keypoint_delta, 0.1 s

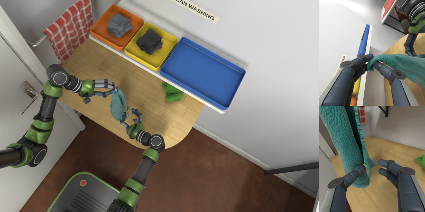R -30 1119 388, -32 34 88, 94 0 34, 28, tips 0 -23 145, 12 22 147, -12 22 147. L -98 923 430, 98 17 9, -14 95 -29, 0, tips 0 5 145, 12 -5 147, -12 -4 146. Base. Camera 1284, 11 93 36, 99 -11 0

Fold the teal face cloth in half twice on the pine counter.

R497500499508500504490500497t500506499i500495499m500495499 L500500500500500500500500500t500470480i500526485m500523487 B500500500
